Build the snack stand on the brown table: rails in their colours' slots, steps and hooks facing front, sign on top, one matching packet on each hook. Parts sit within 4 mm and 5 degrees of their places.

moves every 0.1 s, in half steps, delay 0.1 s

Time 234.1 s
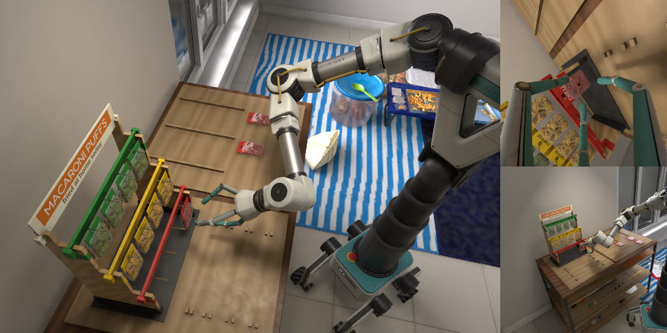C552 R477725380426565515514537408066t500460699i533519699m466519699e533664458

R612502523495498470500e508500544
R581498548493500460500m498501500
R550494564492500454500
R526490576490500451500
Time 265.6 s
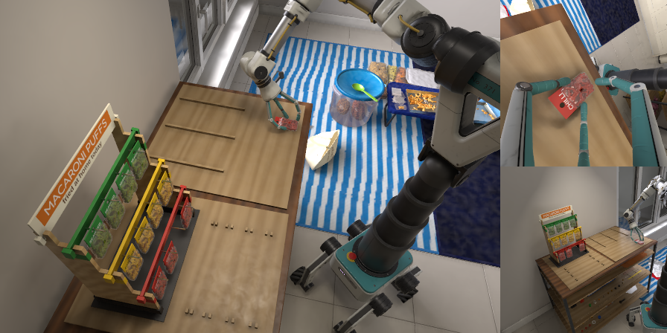C552 R548744503556582488521471407059t500463699i529517699m468519699e565612526

R485388454502500506500e539454517
R474404420502500512500
R462436388503500516500
R456466371504500520500
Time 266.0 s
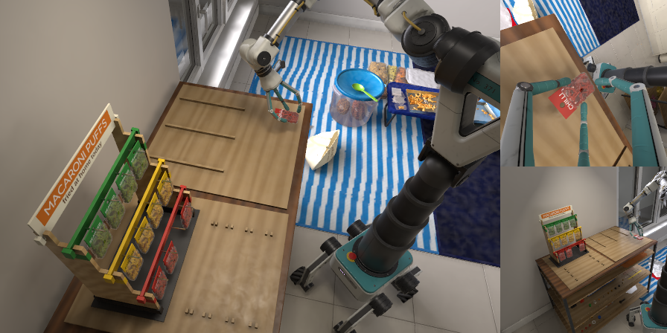C552 R546728497553584488522473406059t500464699i529517699m468519699e571604529

R453486360505500522500
R451496356504500526500
R451498354505500528500
R451498354505500530500
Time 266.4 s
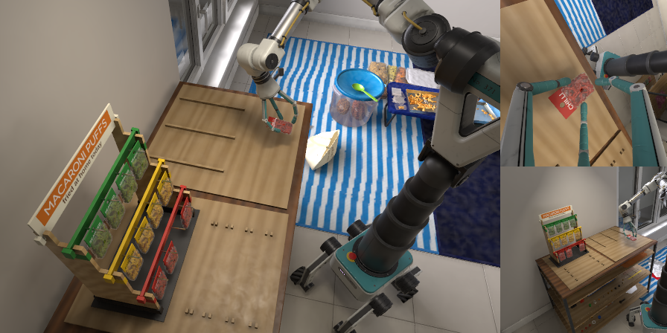C552 R538725477544589491525478406058t500464699i528517699m468519699e568607528

R453498353506500532500
R453498353504500532500
R455498353505500534500
R455500353505500536500
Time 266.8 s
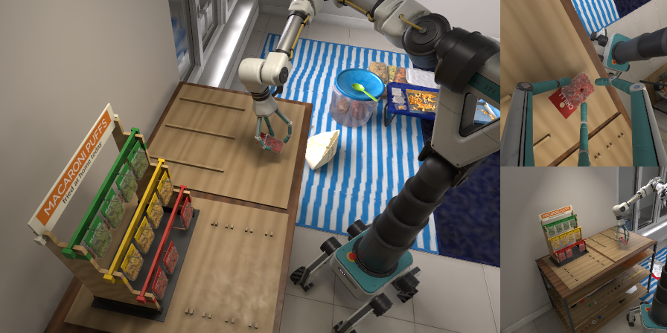C552 R529726455529596494529486405058t500464699i528517699m468519699e560616523

R455500353506500538500
R455500355507500540500
R455498355508500544500e435590416
R457500354508498546500e435592403
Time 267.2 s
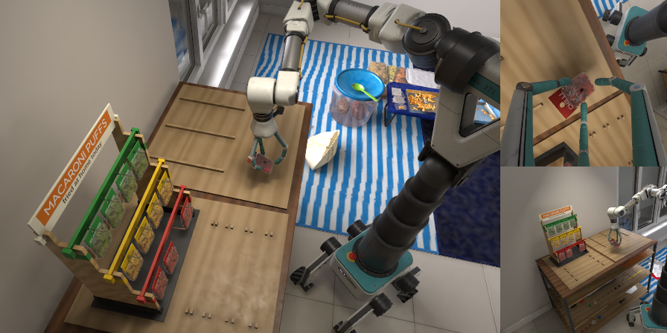C552 R520726432510599498531495405058t500464699i528517699m468519699e550629514

R457500354508498546500
R456500352509498548500
R457502354510500549500
R457502354510500551500
